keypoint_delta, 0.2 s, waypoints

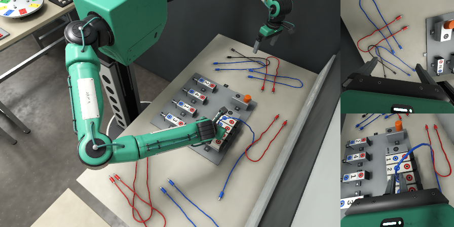R 200 849 519, 40 74 54, 80 0 -59, 11. L 473 746 929, -1 100 0, -86 -1 -51, 110. Base. Camera 956, 0 82 57, 100 1 0

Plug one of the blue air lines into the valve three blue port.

R501501501507502492489502504 L500500500501500501500500502 B500500500
